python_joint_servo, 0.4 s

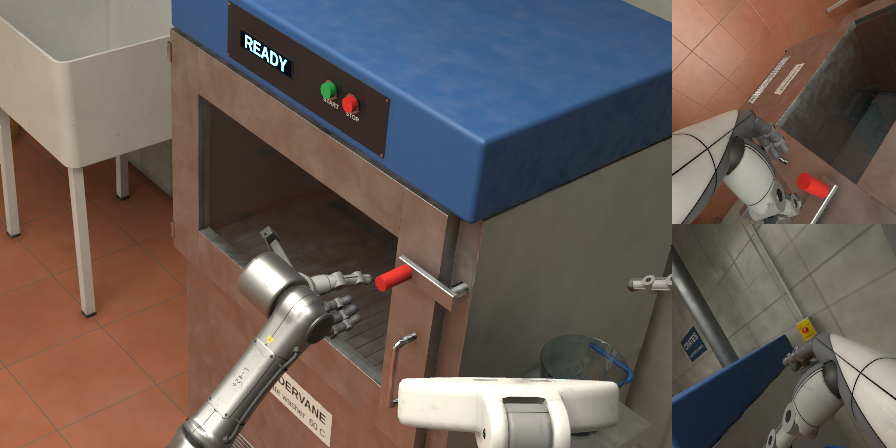R joints 43 72 1 134 -139 72 -64, 589 -238 1329, 73 63 -28, 69 -66 30, 104, tips 9 -10 133, 25 112 135, 7 113 135, -11 113 131. L joints 38 32 -11 117 46 -88 163, 722 178 1105, 64 -76 -12, -19 -31 93, 55, tips 13 -15 134, 25 -86 135, 6 -87 135, -11 -87 131. Torso joints 735. Camera -678 141 2185, 83 4 -56, 10 -99 7
right.servo_j([0.750, 1.253, 0.009, 2.332, -2.421, 1.259, -1.108])
right.gripper.move(0.104)
right.move_thumb(0.009, -0.010, 0.133)
right.move_index(0.025, 0.112, 0.135)
right.move_middle(0.007, 0.113, 0.135)
right.move_ring(-0.011, 0.113, 0.131)
left.servo_j([0.656, 0.558, -0.199, 2.041, 0.810, -1.541, 2.851])
left.gripper.move(0.055)
left.move_thumb(0.013, -0.015, 0.134)
left.move_index(0.025, -0.086, 0.135)
left.move_middle(0.006, -0.087, 0.135)
left.move_ring(-0.011, -0.087, 0.131)
torso.move(0.735)

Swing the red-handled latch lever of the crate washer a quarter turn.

right.servo_j([0.747, 1.253, 0.009, 2.331, -2.422, 1.256, -1.109])
left.servo_j([0.672, 0.522, -0.199, 2.013, 0.784, -1.549, 2.835])
left.gripper.move(0.051)
left.move_thumb(0.014, -0.019, 0.134)
left.move_index(0.025, -0.082, 0.135)
left.move_middle(0.006, -0.084, 0.135)
left.move_ring(-0.011, -0.083, 0.131)
